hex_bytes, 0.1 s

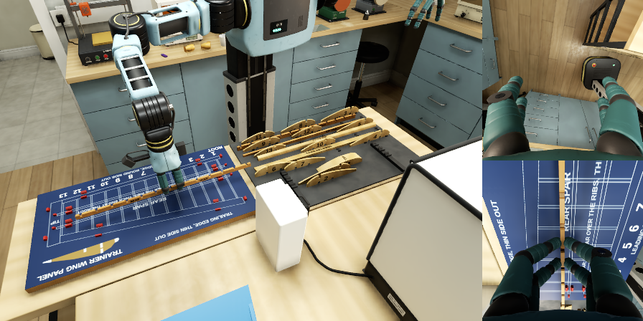R -196 557 544, 1 100 0, -39 0 92, 0, tips 19 -8 130, 19 8 131, -19 8 131, -19 -8 131. L 668 371 1198, 0 100 0, -83 0 -55, 112, tips 19 66 131, 19 -66 131, -19 -66 131, -19 66 131. Base. Camera 1482, -2 66 75, 100 3 0

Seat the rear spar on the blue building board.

88982B801800800800FFF800800800800800800800800800800800800800800800807802800000800800800800800800800800800800800800800800800
